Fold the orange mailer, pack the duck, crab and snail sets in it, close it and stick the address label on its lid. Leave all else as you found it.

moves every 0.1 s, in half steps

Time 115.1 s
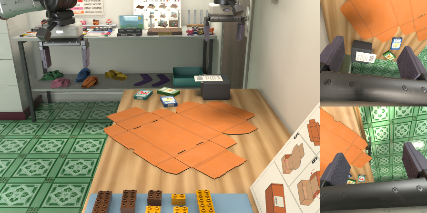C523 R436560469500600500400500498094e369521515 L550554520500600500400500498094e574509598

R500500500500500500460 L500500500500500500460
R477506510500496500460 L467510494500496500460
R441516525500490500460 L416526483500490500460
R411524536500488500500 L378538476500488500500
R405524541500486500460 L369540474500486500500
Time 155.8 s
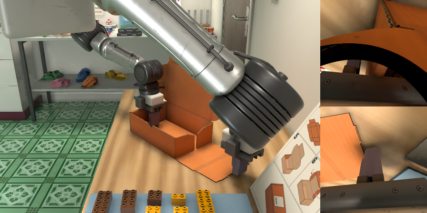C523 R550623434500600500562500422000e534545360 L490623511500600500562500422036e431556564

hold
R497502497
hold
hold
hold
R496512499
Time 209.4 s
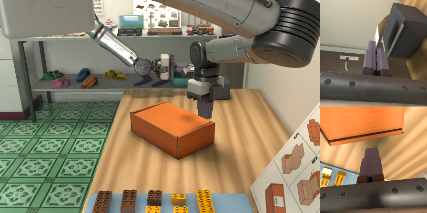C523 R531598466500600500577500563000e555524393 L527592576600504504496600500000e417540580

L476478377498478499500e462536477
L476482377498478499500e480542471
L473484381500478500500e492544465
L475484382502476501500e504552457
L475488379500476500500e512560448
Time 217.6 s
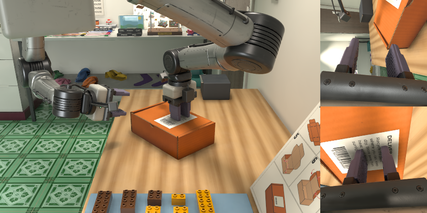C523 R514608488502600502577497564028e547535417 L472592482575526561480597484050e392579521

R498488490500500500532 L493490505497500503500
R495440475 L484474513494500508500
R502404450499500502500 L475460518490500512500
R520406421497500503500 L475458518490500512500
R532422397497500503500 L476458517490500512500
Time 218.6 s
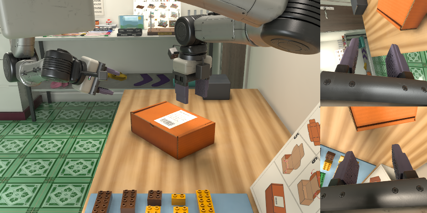C523 R521581460500600501577500564060e557518389 L464579488569544557466590472050e381575523

hold
hold
hold
L501502498
R501500498 L503502497
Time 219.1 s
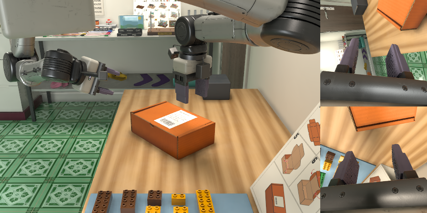C523 R521581460500600500577500564060e557518389 L464579488569544557466590472050e381575523

hold
hold
hold
hold
hold
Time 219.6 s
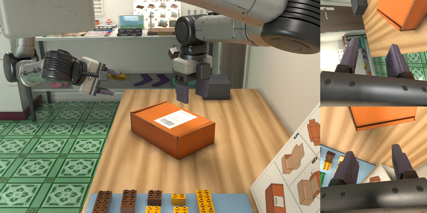C523 R521581460500600500577500564060e557518388 L464579488569544557466590472050e381575523

hold
hold
hold
hold
hold
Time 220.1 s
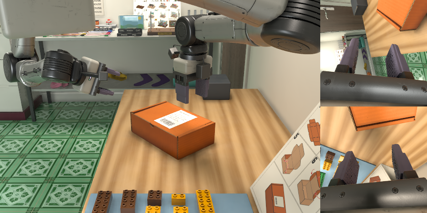C523 R521581460500600500577500564060e557518388 L464579488569544557466590472050e381575523

done
